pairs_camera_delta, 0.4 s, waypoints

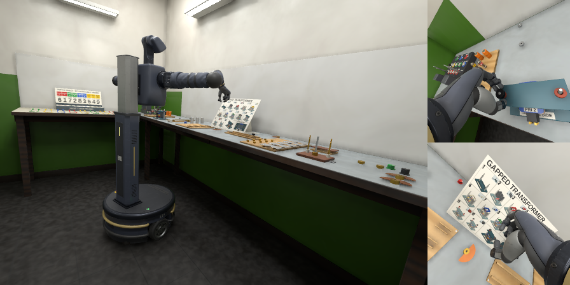R 71 -315 1556, -8 98 19, 68 -9 73, 14, tips 18 26 106, 17 67 108, 7 43 74, -10 40 66, -22 39 59. L -600 -368 2114, -8 98 20, -31 16 -94, 27, tips 15 -26 124, 24 -67 125, 6 -68 125, -10 -40 63, -21 -39 58. Base. Camera 1025, 8 -98 -19

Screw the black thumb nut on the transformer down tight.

R: position x=+0 y=+0 z=+0 grip=-1 index index_x=+1 index_y=-1 index_z=+0 middle middle_x=+0 middle_y=+0 middle_z=+0 ring ring_x=+0 ring_y=+0 ring_z=+0 little little_x=+1 little_y=+0 little_z=+0 | L: position x=-1 y=-2 z=+2 rotation rx=+4.4 ry=-47.1 rz=-8.9 grip=+1 thumb thumb_x=-1 thumb_y=+0 thumb_z=+0 index index_x=+0 index_y=-1 index_z=+0 middle middle_x=+0 middle_y=+0 middle_z=+0 ring ring_x=+0 ring_y=+0 ring_z=+2 little little_x=+0 little_y=+0 little_z=+1 | base forward=+0 left=+0 turn_left=+0.0
